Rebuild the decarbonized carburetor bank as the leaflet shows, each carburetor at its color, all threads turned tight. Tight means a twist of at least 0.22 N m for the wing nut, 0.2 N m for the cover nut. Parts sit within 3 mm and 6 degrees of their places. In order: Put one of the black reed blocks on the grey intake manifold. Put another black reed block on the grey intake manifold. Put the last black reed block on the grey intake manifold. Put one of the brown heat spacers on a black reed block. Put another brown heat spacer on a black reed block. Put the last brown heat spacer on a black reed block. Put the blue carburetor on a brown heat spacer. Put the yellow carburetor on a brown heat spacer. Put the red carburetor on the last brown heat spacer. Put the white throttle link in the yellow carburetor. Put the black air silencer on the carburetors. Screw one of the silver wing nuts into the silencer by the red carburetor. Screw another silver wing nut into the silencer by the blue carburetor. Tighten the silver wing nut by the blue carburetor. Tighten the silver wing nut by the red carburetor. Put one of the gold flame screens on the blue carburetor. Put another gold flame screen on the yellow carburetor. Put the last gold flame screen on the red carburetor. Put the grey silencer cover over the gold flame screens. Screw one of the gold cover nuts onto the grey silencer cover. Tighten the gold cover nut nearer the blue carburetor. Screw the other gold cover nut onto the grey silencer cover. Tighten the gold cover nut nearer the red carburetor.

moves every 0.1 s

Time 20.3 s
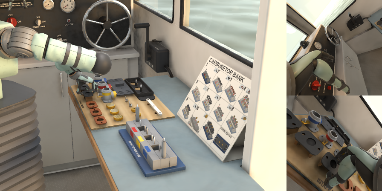C523 R433685702501600500595499531030t513510591i513568592m505537562e456625638 L333599795500600500437500423081t513510603i518411604m503411605e251580756

Rt501504499i501497499
Rt501506500i501495500
Rt500501500i500499500
Rt500503499i500497499m500500499
Rt500504499i500496499m500500497
hold
Rm500500497
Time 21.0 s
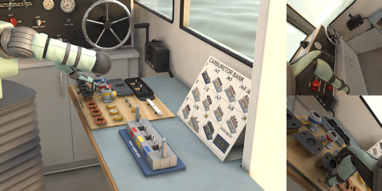C523 R433685702501600500595499531026t513513591i513566591m505537559e456625638 L333599795500600500437500423081t513510603i518411604m503411605e251580756

Rm500500497
hold
Rm500500498
R500495499
R500487499
R500475499t500505499i500495499
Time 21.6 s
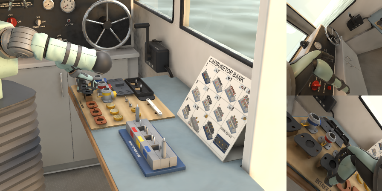C523 R433681702501600500595499531026t513513591i513566592m505537557e457624638 L333599796500600500437500423081t513510603i518411604m503411605e251580756

R501463498
R506461490t500506499i501494498m500500498
R516468476
R524477465500500501500
R528485459t500507499i501493498m500501498
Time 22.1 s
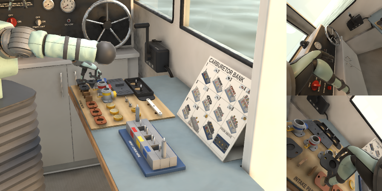C523 R440665691500600501595500531026t513513591i513566591m505537555e462611626 L333599796500600500436500423081t513510603i518411604m503411605e251580756

R530489456501500500500
R529489456
R528489457
R528489457501500500500
R528489457
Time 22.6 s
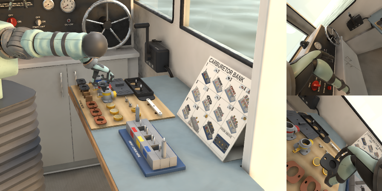C523 R456660666500600503595499531026t513513591i513566591m505538553e457593593 L333599795500600500436500423081t513510603i518411604m503411605e251580756

R528489456
R527489456
R527489456501501501500
R527489456
R526489456501500500500
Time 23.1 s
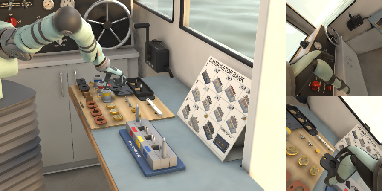C523 R472654642499600504595500531026t513513591i513566591m505538553e438568576 L333599795500600500437500423081t513510603i518411604m503411605e251580756

R525489455501500500500
R525489455
R525489455501500500500
R524489455
R524489455501501501500
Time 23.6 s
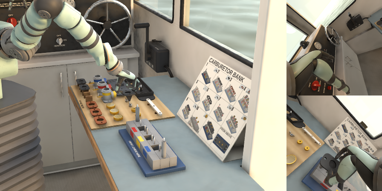C523 R485649617499600505595500531026t513513591i513566591m505538553e424555574 L333599795500600500437500423081t513510603i518411604m503411605e251580756

R524490455501501501500
R524489455501500500500
R523488456
R523488455501500500500
R523489454
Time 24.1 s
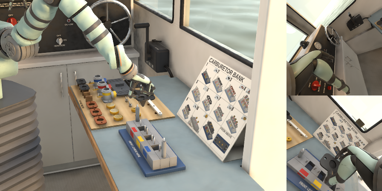C523 R499644592498600507595500531026t513513591i513566591m505538553e427548586 L333599795500600500436500423081t513510603i518411604m503411605e251580756

R522491454501500500500
R521494453
R519504456501501500500
R517518463
R512531474
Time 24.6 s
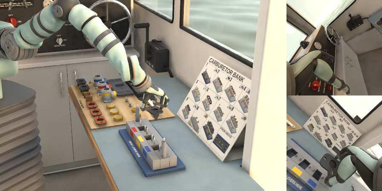C523 R509648569497600509595500531026t513513591i513566591m505538553e436559583 L333599795500600500437500423081t513510603i518411604m503411605e251580756

R505542488500500499500
R500544498
R499539502
R499530502
R498522501
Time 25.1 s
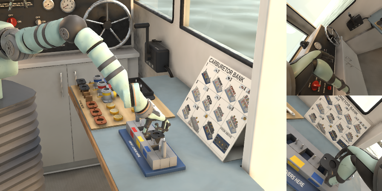C523 R510669567497600509595500531026t513513591i513566591m505538553e442575576 L333599795500600500437500423081t513510603i518411604m503411605e251580756

R499513500
R499504500
hold
hold
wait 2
R498498501
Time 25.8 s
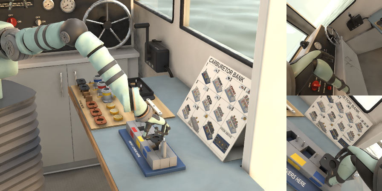C523 R510672567498600509595500531026t513513591i513566591m505538553e442578575 L333599795500600500437500423081t513510603i518411604m503411605e251580756

hold
hold
R499497500
hold
hold
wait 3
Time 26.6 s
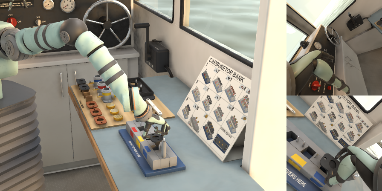C523 R510671568498600509595500531026t513513591i513566591m505538553e442577575 L333599795500600500437500423081t513510603i518411604m503411605e251580756

R500498500503500501500
R501499500506500501500
R501500500507500501500
R502499499506500502500
R501499499
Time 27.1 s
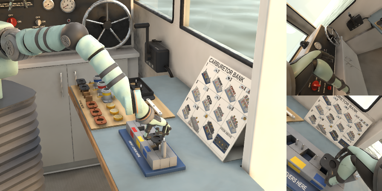C523 R511672568495598518595499531026t513513591i513566591m505538553e443581574 L333599795500600500437500423081t513510603i518411604m503411605e251580756

R499500500
R498502500
R499503500
R499505500
R499506500
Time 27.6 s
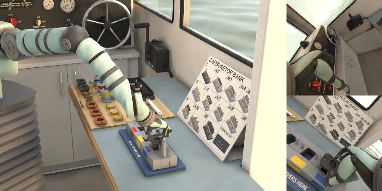C523 R511674568495598518595499531026t513513591i513566591m505538553e443583574 L333599795500600500437500423081t513510603i518411604m503411605e251580756

R499507499
R499508500
R499509500
R499508500
R498505500
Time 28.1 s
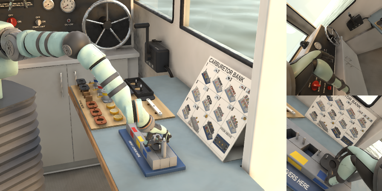C523 R511680568495598518595499531026t513513591i513566591m505538553e444588573 L333599795500600500437500423081t513510603i518411604m503411605e251580756

hold
hold
hold
Rt500503499i500497499
Rt500501500i500499500
Rt499499500i500501500
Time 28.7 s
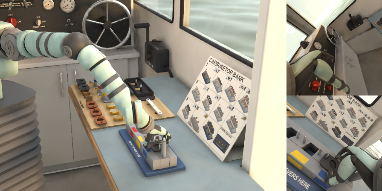C523 R511681568495598518595499531026t513513591i513566591m505538553e444588573 L333599795500600500437500423081t513510603i518411604m503411605e251580756

Rt500498500i500502500
Rt500497500i500503500
Rt500494503i500506503m500499504
Rm500499506
Rm500499506
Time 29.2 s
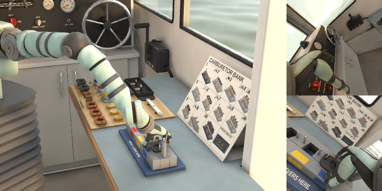C523 R511680568495598518595499531034t513508593i513572594m505537557e444588573 L333599795500600500437500423081t513510603i518411604m503411605e251580756

Rm500500505
hold
Rm500500502
hold
Rm500500501
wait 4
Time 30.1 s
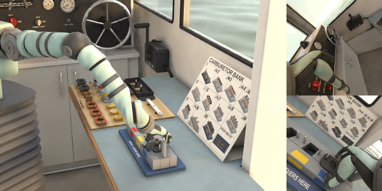C523 R511680568495598518595499531035t513506594i513572594m505537562e444588573 L333599795500600500437500423081t513510603i518411604m503411605e251580756

Re504500504
hold
Re504499506
R499498499
Re504500505
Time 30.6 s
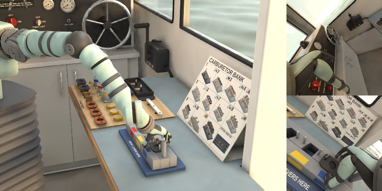C523 R511680568495598518595499531035t513506594i513572594m505537562e445588575 L333599795500600500437500423081t513510603i518411604m503411605e251581757

hold
Re505500506
R499495499
R499484500
R496473502
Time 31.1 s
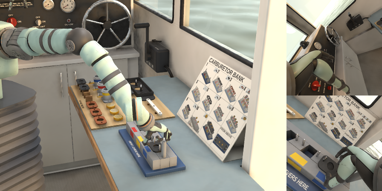C523 R511676568495598518595499531035t513506594i513572594m505537562e446586577 L333599795500600500437500423081t513510603i518411604m503411605e251580756

R491464511
R486463521e468468479
R480471532499500500500
R476480541
R474485545499500499500
